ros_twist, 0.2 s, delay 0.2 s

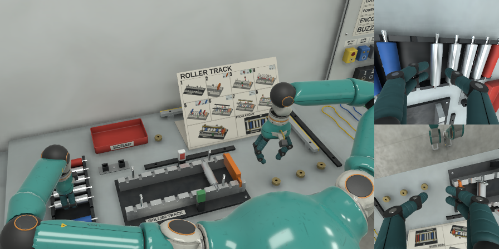R 358 -155 172, 0 1 -100, 17 98 1, 35, tips 0 -26 145, 12 26 146, -12 26 146. L 489 478 61, 26 0 -96, 96 -1 26, 32, tips 0 25 145, 12 -24 147, -12 -24 146. Base. Camera -404 377 1003, 75 -25 -62, -31 -95 0

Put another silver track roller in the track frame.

right_twist: {linear: {x: 0.000, y: 0.000, z: 0.000}, angular: {x: 0.00, y: 0.00, z: 0.00}}
right_gripper: {position: 0.035}
right_thumb: {thumb_x: 0.000, thumb_y: 0.000, thumb_z: 0.000}
right_index: {index_x: 0.000, index_y: 0.000, index_z: 0.000}
right_middle: {middle_x: 0.000, middle_y: 0.000, middle_z: 0.000}
left_twist: {linear: {x: 0.011, y: -0.004, z: -0.066}, angular: {x: 0.03, y: 0.03, z: 0.04}}
left_gripper: {position: 0.032}
left_thumb: {thumb_x: 0.000, thumb_y: 0.000, thumb_z: 0.000}
left_index: {index_x: 0.000, index_y: 0.000, index_z: 0.000}
left_middle: {middle_x: 0.000, middle_y: 0.000, middle_z: 0.000}
cmd_vel: {linear: {x: 0.000, y: 0.000}, angular: {z: 0.00}}
